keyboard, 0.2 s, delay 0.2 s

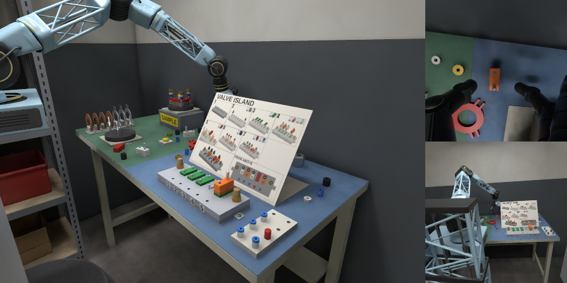R 72 355 1177, 18 98 12, 71 -4 -71, 70, tips 0 -48 176, 30 122 159, 0 46 178, -30 124 157. Base. Camera 443, 0 35 94, 100 0 0

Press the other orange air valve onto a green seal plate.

> d1 f10 x25 thumb 0 7 0 middle 0 -7 0
